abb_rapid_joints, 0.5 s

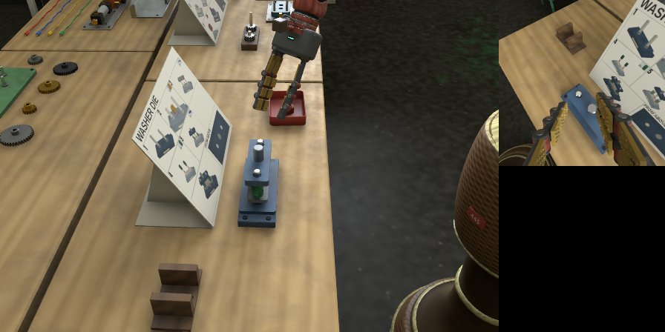R joints 35 17 19 96 47 44 79, 629 -249 264, 48 28 -83, 52 -85 1, 46. Torso joints 258. Camera 955 633 874, -22 -74 -64, -95 31 -3
MoveAbsJ [35.2,16.7,19.0,95.9,47.3,43.6,79.1], vmax, fine, tool0;
g_MoveTo 46.3;
Set_torso [258.3];

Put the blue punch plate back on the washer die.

Stop;
